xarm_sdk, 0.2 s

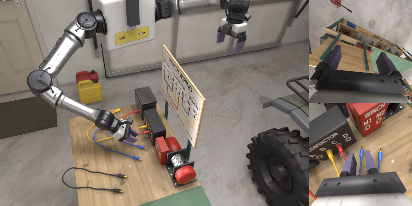R 514 -222 87, 44 63 -64, 82 -57 0, 26. L 578 225 507, 3 -2 -100, 100 5 3, 94. Base. Camera 1232 -548 1026, -63 39 -67, 51 86 1
right.set_servo_cartesian([513.9, -222.3, 86.7, -179.8, -50.4, 55.1])
right.set_gripper_position(237)
left.set_servo_cartesian([578.4, 224.7, 507.4, 178.5, 1.5, 92.6])
left.set_gripper_position(850)
base.move(0.0, 0.0, 0.0)

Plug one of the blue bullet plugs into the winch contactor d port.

right.set_servo_cartesian([514.7, -213.9, 69.7, -179.8, -50.4, 50.1])
left.set_servo_cartesian([578.2, 224.7, 507.4, 178.5, 1.5, 92.6])
base.move(0.0, 0.1, 0.0)
